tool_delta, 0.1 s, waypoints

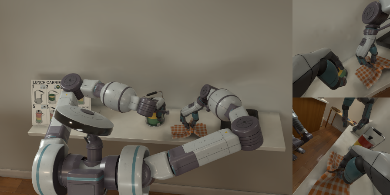R 112 1229 1450, -1 100 0, -98 -1 20, 0, tips 22 48 151, 29 67 154, 6 67 153. L -46 1104 1412, 6 97 25, -22 26 -94, 30, tips 22 -33 154, 30 -83 155, 6 -83 155. Base. Camera 1270, -7 57 82, 99 12 0

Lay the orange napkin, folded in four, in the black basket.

R500500477t500505498i500496499m500499500 L501500500500500500499t500500500i500500500m500500500 B500500500
